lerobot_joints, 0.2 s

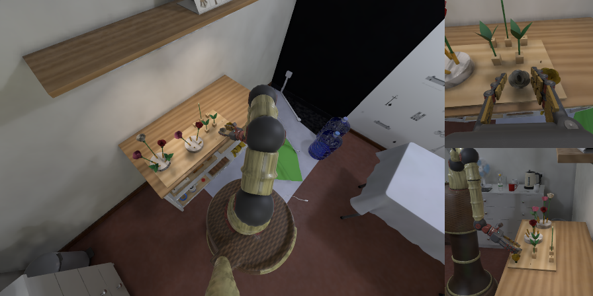R joints 51 50 46 78 125 53 6, 566 -372 71, 84 1 -55, 1 -100 0, 59. Torso joints 418. Base. Camera 27 139 1093, 37 -34 -87, -68 -74 0
{"j1.pos": 51.1, "j2.pos": 49.6, "j3.pos": 45.8, "j4.pos": 78.1, "j5.pos": 125.0, "j6.pos": 53.2, "j7.pos": 6.1, "grip.pos": 45, "t1.pos": 418.1, "forward.pos": 0.0, "left.pos": 0.0, "turn_left.pos": 0.0}

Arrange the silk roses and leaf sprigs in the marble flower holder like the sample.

{"j1.pos": 50.6, "j2.pos": 51.5, "j3.pos": 45.6, "j4.pos": 76.4, "j5.pos": 125.7, "j6.pos": 53.2, "j7.pos": 5.9, "grip.pos": 45, "t1.pos": 418.1, "forward.pos": 0.0, "left.pos": 0.0, "turn_left.pos": 0.0}
